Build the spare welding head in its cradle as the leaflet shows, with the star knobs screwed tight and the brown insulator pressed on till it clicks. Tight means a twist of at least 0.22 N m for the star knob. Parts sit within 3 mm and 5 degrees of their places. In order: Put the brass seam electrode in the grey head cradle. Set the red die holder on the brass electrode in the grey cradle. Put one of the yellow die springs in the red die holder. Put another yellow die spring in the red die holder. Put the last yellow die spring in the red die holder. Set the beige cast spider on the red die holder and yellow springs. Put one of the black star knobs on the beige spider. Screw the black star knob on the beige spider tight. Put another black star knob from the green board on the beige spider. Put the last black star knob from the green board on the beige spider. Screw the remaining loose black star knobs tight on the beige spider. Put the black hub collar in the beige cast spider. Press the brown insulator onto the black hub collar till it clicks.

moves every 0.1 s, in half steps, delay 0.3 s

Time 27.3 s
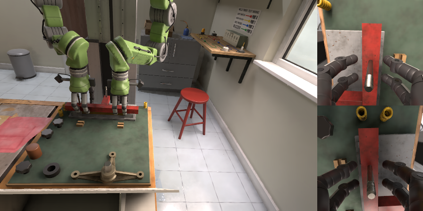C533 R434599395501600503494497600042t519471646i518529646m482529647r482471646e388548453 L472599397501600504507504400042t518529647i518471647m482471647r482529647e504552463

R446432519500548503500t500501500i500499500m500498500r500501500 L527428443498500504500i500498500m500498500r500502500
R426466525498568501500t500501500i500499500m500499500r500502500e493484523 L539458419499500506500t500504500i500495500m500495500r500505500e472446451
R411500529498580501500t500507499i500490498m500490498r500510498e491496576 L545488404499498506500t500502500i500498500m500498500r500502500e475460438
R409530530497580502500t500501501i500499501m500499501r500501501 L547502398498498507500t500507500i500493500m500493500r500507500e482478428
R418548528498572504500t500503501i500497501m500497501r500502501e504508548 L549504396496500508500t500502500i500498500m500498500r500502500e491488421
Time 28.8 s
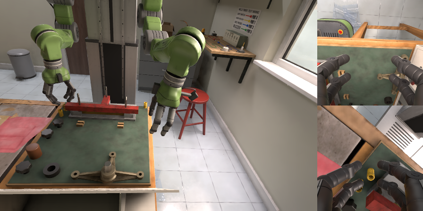C533 R406600404500600500572500570026t519479646i518521646m482521646r482479646e389546478 L512581358481598500509501400071t518544647i518456647m482456647r482544647e502535430

L581506579501500507500t500507500i500492500m500492500r500508500
L581506579501500507500t500502500i500498500m500498500r500502500e510488513
L581504579501500507500t500506500i500493500m500493500r500507500e518494504
L583504580501498507500t500501500i500498500m500498500r500501500e526490500
L581504579501498507500t500506499i500493499m500493499r500507499
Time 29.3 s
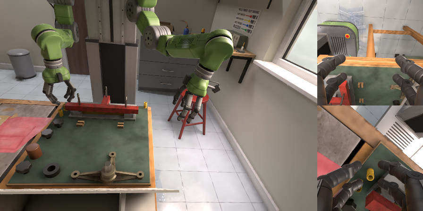C533 R406600404500600500572500570026t519479647i518521646m482521646r482479647e389546478 L535581379473596497509500400086t518551647i518449647m482449647r482551647e503532440

L583504577501500504500t500502499i500498499m500498499r500502499
L575504571501500504500t500507500i500493500m500493500r500507500
L565502564501500504500t500501500i500499500m500499500r500501500e546488497
L548502549502500503500t500506500i500495500m500495500r500506500
L531502529501500502500t500508500i500491500m500491500r500509500
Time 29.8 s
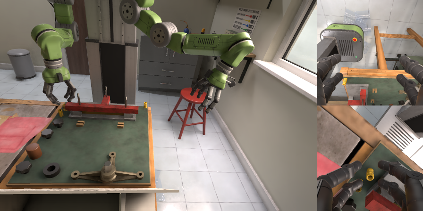C533 R407600404500600500572500570026t519479647i518521646m482521646r482479647e389545479 L557582401466594495511499401100t518558647i518442647m482442647r482558647e511527440

L513500513t500512500i500487500m500487500r500513500
L502498503
Lt500505500
hold
hold
